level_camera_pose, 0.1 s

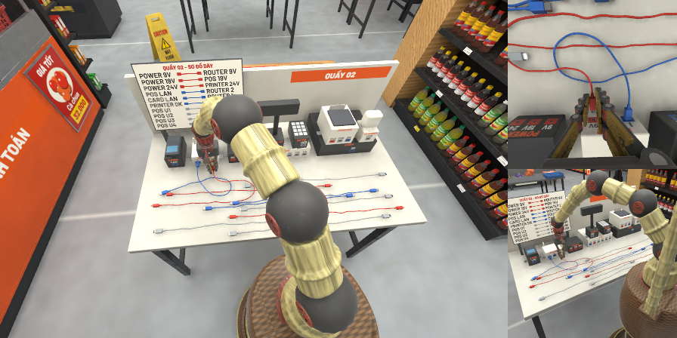R -197 884 629, 0 100 1, -99 0 -11, 12. Base. Camera 1734, 0 82 58, 100 0 0
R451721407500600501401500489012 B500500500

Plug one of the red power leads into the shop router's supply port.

R451721409500600501401500489000
